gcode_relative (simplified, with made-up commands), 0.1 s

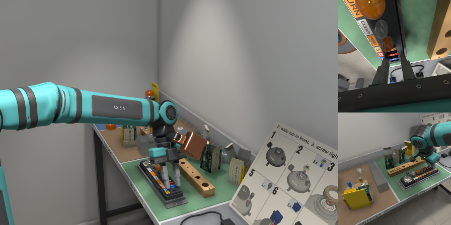R 528 155 51, 8 -41 -91, 98 19 0, 26. Camera 287 -698 636, 24 90 -36, 97 -25 2

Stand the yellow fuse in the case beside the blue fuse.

G91 G1 X0.6 Y3.6 Z8.2
